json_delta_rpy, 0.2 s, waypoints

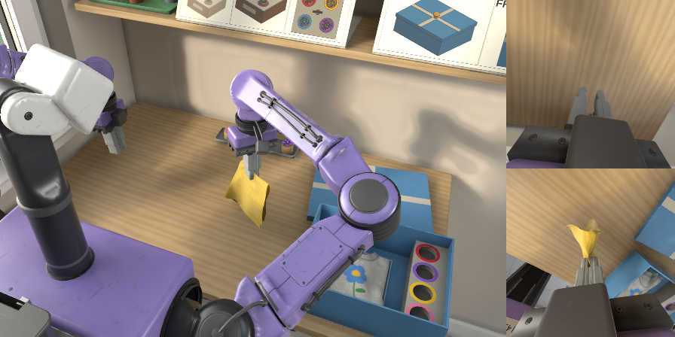R 478 -119 182, 0 -1 -100, 72 -69 0, 2. L 512 283 112, 0 -9 -100, -100 -1 0, 16. Base. Camera -247 -410 841, 71 28 -64, 38 -93 1

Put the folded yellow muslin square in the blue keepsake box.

{"right": {"position": {"x": -11.6, "y": -19.5, "z": 15.2}, "rotation": {"roll": 0.9, "pitch": 0.3, "yaw": -6.7}, "grip": 0.04}, "left": {"position": {"x": -0.4, "y": -0.3, "z": -0.3}, "rotation": {"roll": 0.1, "pitch": 0.5, "yaw": 0.0}}}
